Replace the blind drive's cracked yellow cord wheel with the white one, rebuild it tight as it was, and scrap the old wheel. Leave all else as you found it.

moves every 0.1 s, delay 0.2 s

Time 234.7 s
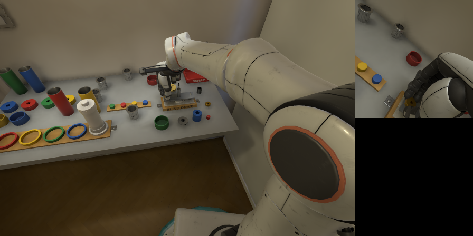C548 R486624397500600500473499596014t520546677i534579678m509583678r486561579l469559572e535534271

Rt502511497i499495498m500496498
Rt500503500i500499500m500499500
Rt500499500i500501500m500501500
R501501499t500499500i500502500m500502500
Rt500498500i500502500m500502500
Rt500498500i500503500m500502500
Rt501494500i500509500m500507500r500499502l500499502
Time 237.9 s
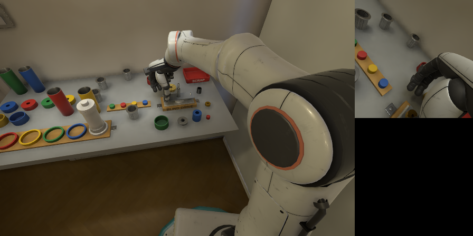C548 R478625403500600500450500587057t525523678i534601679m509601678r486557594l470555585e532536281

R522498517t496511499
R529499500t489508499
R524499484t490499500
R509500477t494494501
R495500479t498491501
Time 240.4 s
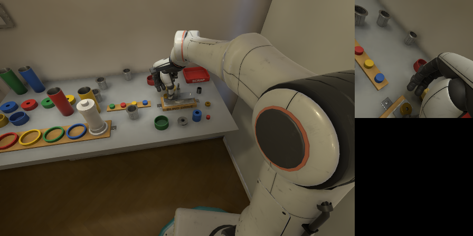C548 R482625400500600500449500586053t518526677i534601679m509601678r486557594l470555585e534535278

R493499522t502510499
R504499523t498510499
R516499517t496507499
R524499508t495503500
R523499495t498498500
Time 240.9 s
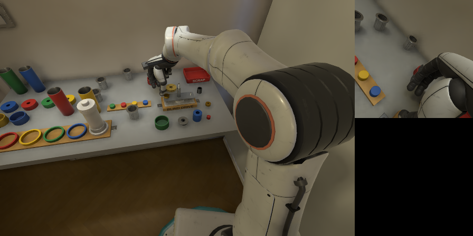C548 R482625409500600500450500586043t523536676i534601679m509601678r486557594l470555585e531538286

R518499485t499496500
R507498479
R497499477t500497500
R485500482t502497501
R478499491
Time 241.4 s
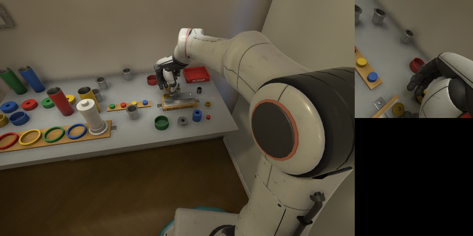C548 R486625402500600501450499586048t519532676i534601679m509601678r486557594l470555585e534535278

R476499504t504502500
R481498515t503506500
R493499522t501510499
R505499523t498511499
R516499518t495507499
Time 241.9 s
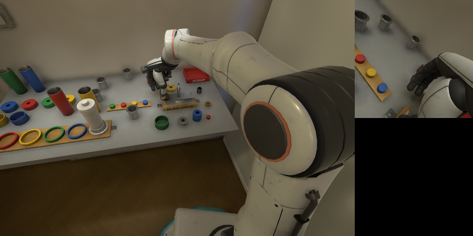C548 R478625405500600500450500587050t527530677i534601679m509601678r486557594l470555585e532537283

R523499510t493503499
R523499496t495499500
R519499486t499497500
R511498488t500496500
Rt501497500
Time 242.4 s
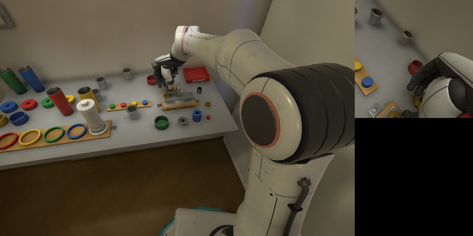C548 R487625406499600500450500586045t520535676i534601679m509601678r486557594l470555585e534537283

hold
hold
R500499499500493500500t500502500i500495499m500497500
R500499496500486500500t500504500i500493499m500495500
R502500489500484500500m500495500
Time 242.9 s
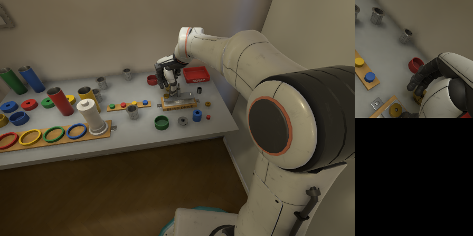C548 R488625406500600500446500584046t521533676i534600678m509600678r486557594l470555585e534536283

R503499482500483500500t500503500i500496500m500495500
R501499479500483501500t500503500m500496500
R497499480500483501500
R497500487499484500500t500499500i499500500m500499500
R498500494499484500500t500503500i499498500m500498500r500500499l500500499
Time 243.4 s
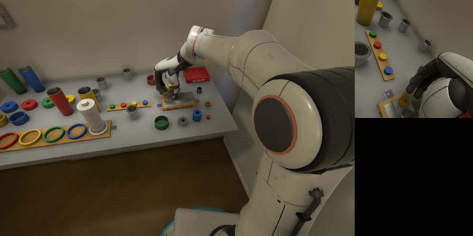C548 R487625398500600501423499563033t521538676i534593678m509593678r486557594l470555585e536536281

R499500498499483500500t501508498i499495499m500495498r500500496l500500496
R500499499499484500500t500499500i500501500m499500500r499500500l500499500
R501499499499490500500t500499501i501502501m500502501r500500502l500500501
Ri501503501m500503501
hold
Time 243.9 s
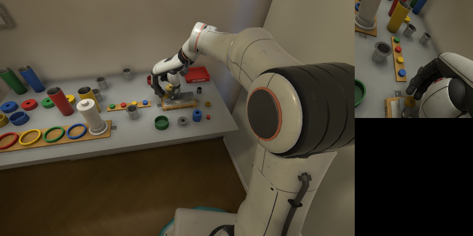C548 R487625396500600501408500540032t521539676i534593678m509592678r486557593l470555584e535538287

hold
Rt500504500i500496500m500497500
Rt500509500i500491500m500491500
Rt500504499i499498499m500499499
Rt501515496i499493498m500494498r500501497l501500498
Rt502526491i498489496m499490495r500500496l501501496
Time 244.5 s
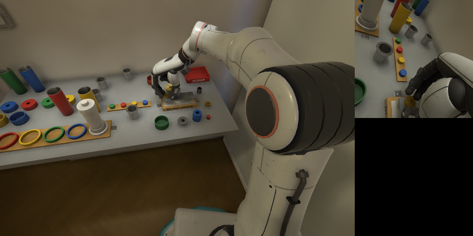C548 R487625396500600500408500540021t522545677i533587678m509588677r486557594l470555584e535538288

Rt503534487i498484495m499485494r500500496
Rr500500496l501501496
Rr500500496l501501497
Ri497486495r500500496l500501497
Rr499501496l500501497
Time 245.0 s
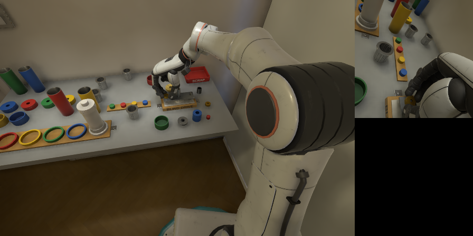C548 R487625396500600500408500540013t522549676i534584677m508583676r486557588l470557579e535538288

R499498500500503501500r499501496l500501497
R499499500500515501500
R499499500500527500500m500490496r500501496l500501497
R499499499501530500500
R499499499501529500500
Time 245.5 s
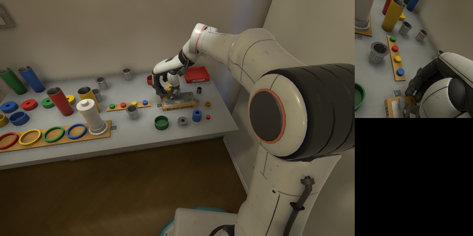C548 R487625396500600499422500563013t520549675i533584677m508583676r486558581l469559574e535536283

R499499500501526500500t505531488r500502499
R499499500501524499500
R499499500501524499500
R500499500501523499500t506531488r499502499l500500499
R500499500501522500500
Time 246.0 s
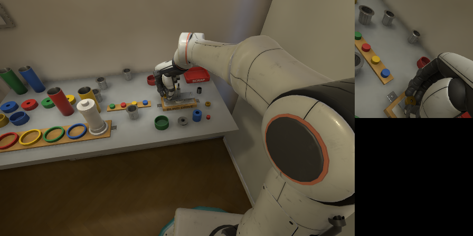C548 R487625396500600499456500590013t520549675i534584677m508584676r486560580l469559573e535534273

R500499501500522500500
R499499501500523499500
R500499501501518499500
R500499501501510499500
Rt508531488
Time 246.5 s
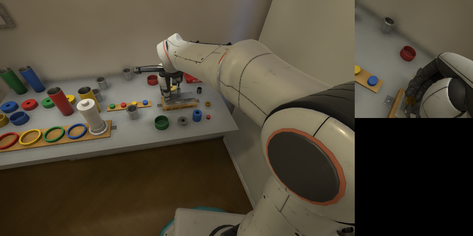C548 R486625396499600500494500600013t519549675i534583677m509584676r485561579l469559572e534534271

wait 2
Rt505518494i498492497m500494497
Rt500502500i500499500m500499500
Rt500499500i500501500m500501500
Rt500499500i500502500m500502500
Rt500499499i500502500m500503500
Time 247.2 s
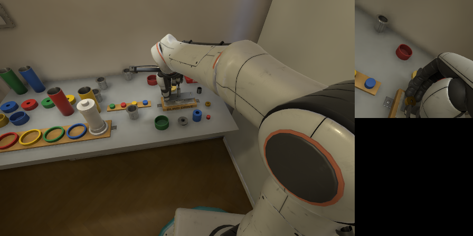C548 R486625396500600500496500600016t518547676i534584677m509584676r485561579l469559572e534534272

Rt500499499i500503500m500503500
Rt502495500i500506501m500505501r500499502l500499502
Rt503495501r500500506l501497508
Rm500503501r500498506l501499506
Ri500502500m500502501r500497509l501499503
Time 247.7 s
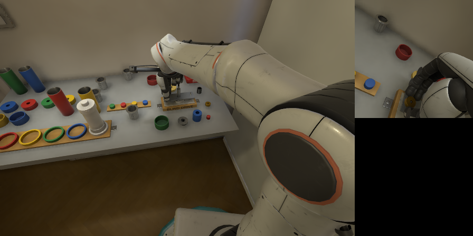C548 R486625396500600500496500600028t520541676i534591678m509590677r486561582l469557575e534534272

Rr500497507l501498504
Rr500498506l501498504
R501499499500496500500r500500503l501499504
R501499499500487500500r500500502
R501499499500480500500l501500502
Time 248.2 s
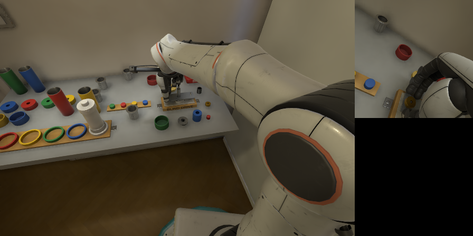C548 R486625396500600500494500600031t521540676i534592678m509592678r486557593l469555582e534534272

R501499499500478501500
R502499500500478501500
R502499500500478501500l500501501
R501499500500477501500
R501499499500478501500
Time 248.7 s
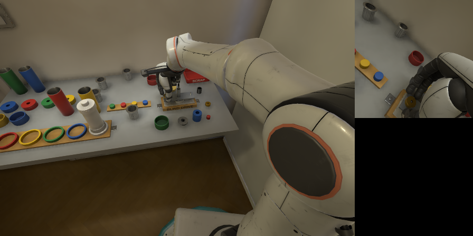C548 R487625396501600500456501590031t521540676i534593678m509592678r486557594l470555584e535534273

R501499499500478501500
R501499500500476501500
R501499500500472501500
R501499500500471501500
R500499499500474501500
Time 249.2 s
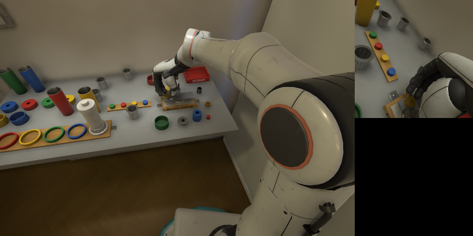C548 R487625396501600501421500561031t521540676i534593678m509592678r486557594l470556585e535536281

R500499499499485501500
Rt500501500
hold
hold
Rt500504500i500497500m500496500
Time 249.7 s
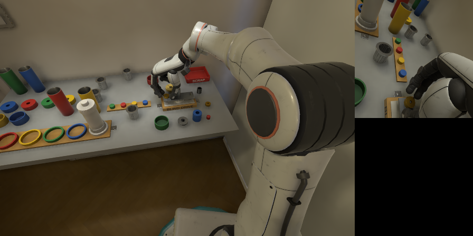C548 R487625396500600500408500540031t521540677i534593678m509592678r486557594l470556585e535538288

Rt500509500i500491500m500491500
Rt500502500i500499500m500499500
Rt501511497i499496499m500496498r500500498l501500498
Rt502522493i498492497m500492496r500500496l501500496
Rt503533487i498485495m499485493r500500496
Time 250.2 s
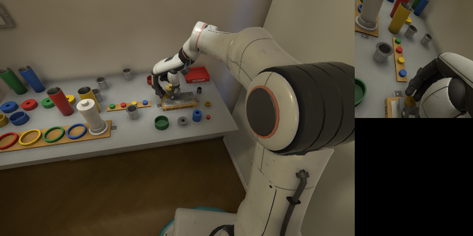C548 R487625396500600500409500540019t522546676i533587677m509586677r486557593l470556584e535538288

Rt503531488r500500496l501501496
Rt503531488i498487495m499487494r500500496l501501496
Rr500501496
Rm500489495r500501496l500501497
Rr500501496l500501497
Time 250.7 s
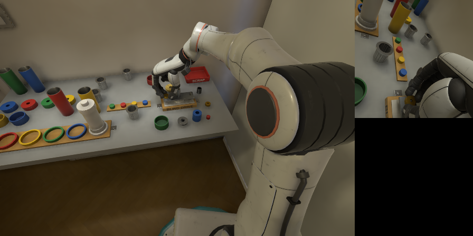C548 R487625396500600500409500541014t522549675i533585677m507583676r486557586l470557578e535538288

hold
R499498499500504500500m501489496r500501496l500501497
R499498499500517500500
R499499499501528500500
R499499499501530500500t503531488r499502499l500501499
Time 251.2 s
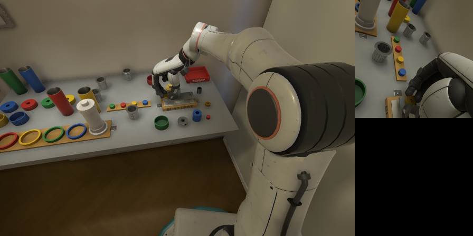C548 R487625396500600499417500555014t521549675i534584676m509584676r486558581l469559573e535537285

R499499500501528500500
R500499500501526500500
R500499500501524500500t510530489i498489497m499487494r500502499
R500499501501523499500
R500499501500524499500t513530489m499485493
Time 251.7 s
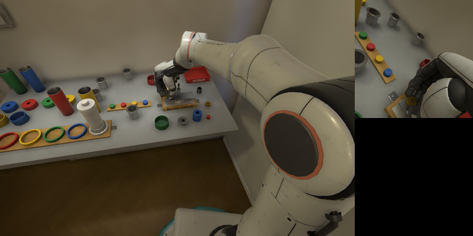C548 R487625396499600499449500586012t514550675i534582676m509585677r486560580l469560573e536534274

R500499501500524500500
R500499501501523500500
R500499500501522499500t514530489i497490496
R501499501501517499500
R501499501500509499500t515531488
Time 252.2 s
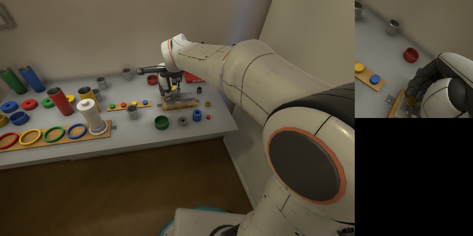C548 R486625396499600500488500599012t515550675i534582676m509585677r486561579l469560572e534534271

R501498501500503499500
hold
Rt515530489m499486494
Rt507515496i498495498m499493497
Rt499500500i500501500m500499500
Rt499499500m500501500
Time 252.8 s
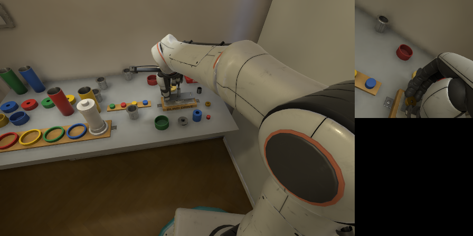C548 R486625396500600500495500600014t517548675i534582676m509585677r486561579l469560572e534534271

R502498500t500499500i500502500m500502500
Rt501499500i500502500m500502500
Rt501498499i500503500m500503500
R501493500t503491500i500511501m500509500r500500504l500500503
R501483499t504486500i500516501m500513500r500496508l501497507
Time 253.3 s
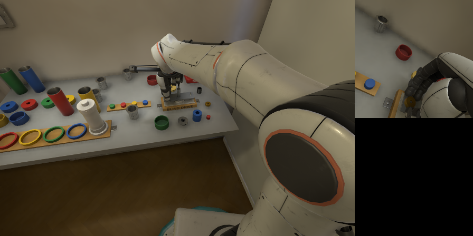C548 R486625396500600500496500600020t516545676i534586677m509588677r486561579l469560572e534534271

R504471499t503489501i499512501m500510501r500498505l502495506
R508460499500501500500t502495501r500498507l501498506
R516460499r500499507l500501504
R524469498500501500500l500501504
R533483498500501500500t501500500
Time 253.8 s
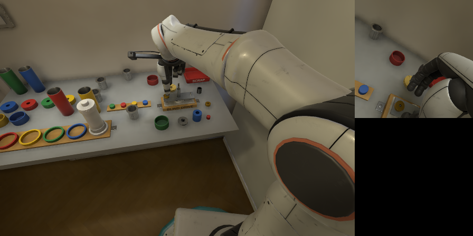C548 R490610396500600500497500600047t520532677i534600678m509600678r486558590l469556581e536533268

R541496499500502500500r500500501
R547508499r500500501l501499501
R549517498499502500500
R547521499500502499500
R547525499500502499500
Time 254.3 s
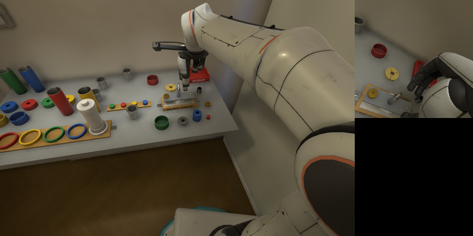C548 R511609396499600500500500600047t521532677i533601678m509600678r486557594l470556584e539533262

R545526499500502499500
R543529499500502499500
R534529499
R522526499
R511518499501501499500
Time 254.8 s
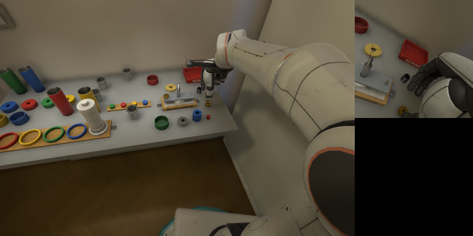C548 R535625396499600500503500600047t521532677i533601678m509600678r486557594l470556584e540533262

R504508499
R501500499
hold
hold
hold
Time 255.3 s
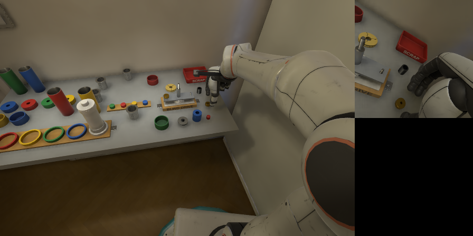C548 R537629395500600500504500600047t521532677i533601678m509600678r486557594l470556584e540533263

hold
R499500500
hold
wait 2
R496508499t500503500i500497500m500496500
R492516500t500505500i500496500m500495500
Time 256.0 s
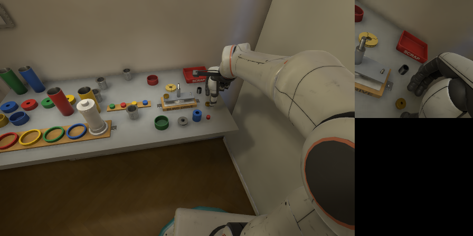C548 R537629396500600500504500600047t521532677i533601678m509600678r486557594l470556584e540533263

R494518500t500505500i500496500m500495500
R498513500t500504500i500496500m500495500
R500507499t500504500i500496500m500495500
Rt500504500i500496500m500495500
Rt500504500i500496500m500495500
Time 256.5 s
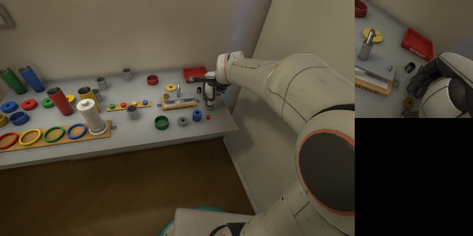C548 R534636396500600500504500600035t521538677i533595678m509593678r486557594l470556584e540533266

Rt500504500i500495500m500495500
Rt500504500i500495500m500494500
Rt500504500i500495500m500494500
Rt500504500i500495500m500494500
Rt499500500i500495500m500500499
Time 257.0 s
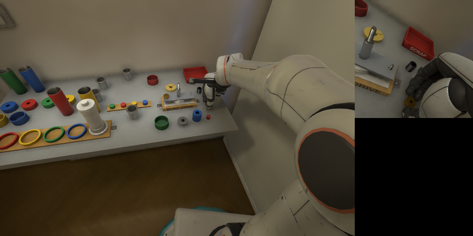C548 R534636396500600500504500600021t522544677i533588678m509585678r486557594l470556584e540533266

Ri500495500
Rt500504499i500499500m500497499
Rt501510498i499498499m500493499r500500497l500500498
Rt502514497i499497498m499492498r500500496l501500496
Ri499496498r500500496
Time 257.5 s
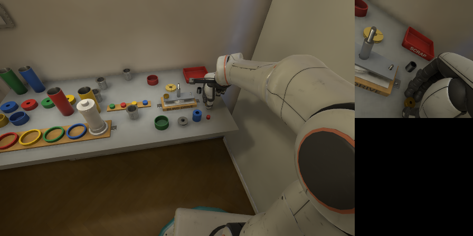C548 R534636396500600500504500600018t521544677i534583678m509583678r486557594l470556584e540533266

Ri499495498r500500496l501501496
R500498499t500512497m500493497r500500496l501501496
R499492500500499500500r499500496
R497485501500497500500t500511497r499501496l500501497
R491478502500493501500t500512497r500501496l500501497
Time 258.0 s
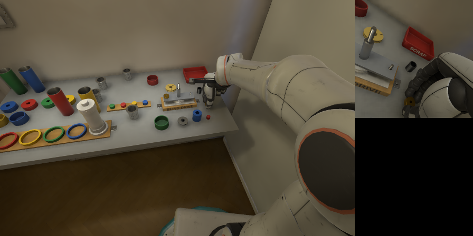C548 R534636395500600500503500600015t522546677i533583678m509582678r486557587l471557578e540533265

R485476503500489501500t500511497r500501496l500501497
R481475505500486500500t500512497r500501497l500501497
R479476506500485500500t500514496m500492497r499502498
R477477506500484501500t500515495i499494498m500491496r499502498l500501499
R476479506500484501500t500516495
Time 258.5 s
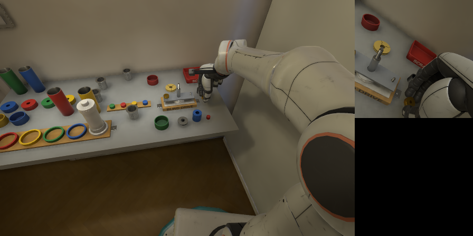C548 R526623398501600500483500598015t522546677i533583678m509582678r486559581l469559573e540533265

R476485506500486501500r500502499
R477493506500488501500m499490496r500502499
R485504504500492501500
R493511502500495501500
R498510500
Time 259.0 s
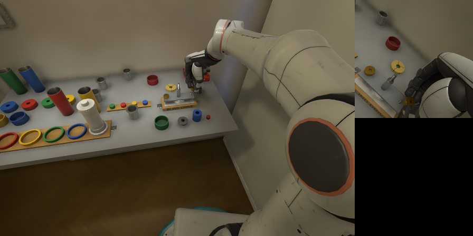C548 R515617401501600500461500592015t522546677i534583678m509582678r486561580l469559572e539534271

hold
hold
hold
hold
hold
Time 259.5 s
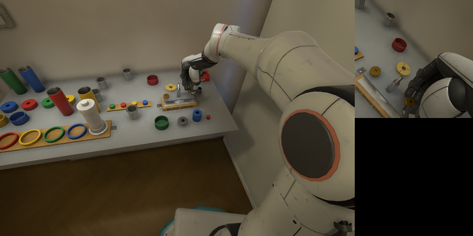C548 R514621402500600500458500591015t522546677i534583678m509582679r486561580l469559572e539534272

R501500499
R501501499
R501503500
R501504500
R501503499
Rt499515496m499490495
hold
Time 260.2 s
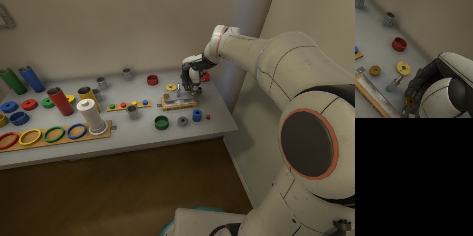C548 R514622402500600500458500591014t522547677i534583678m509582678r486561580l469559572e539534273

hold
hold
R501502500
R500501500
hold
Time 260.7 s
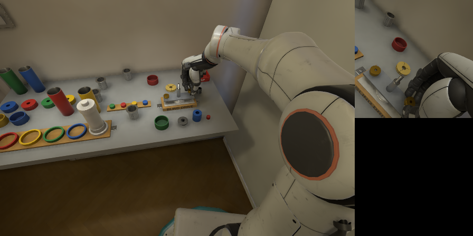C548 R514622402500600500458500591014t522546677i534583677m508581678r486561580l469559572e539534273

R499502499
R500502498
R501501497
hold
R502502498
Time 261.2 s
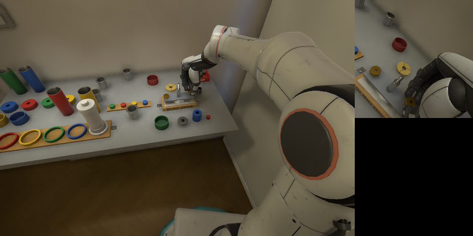C548 R514622402500600500458500591014t522546677i533583677m508581678r486561580l469559572e539534272

R503501499
R502499500
R501498501
R500499501
R499499501
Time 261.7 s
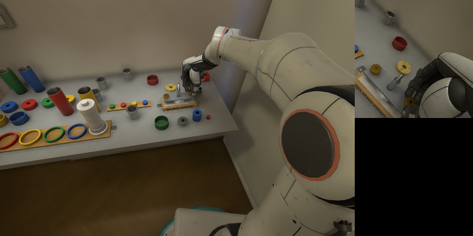C548 R514622402500600500458500591014t522546677i533583677m508581678r486561580l469559572e539534273

R499499500
R500499499
Rt498515496i499495499m500491496
hold
hold
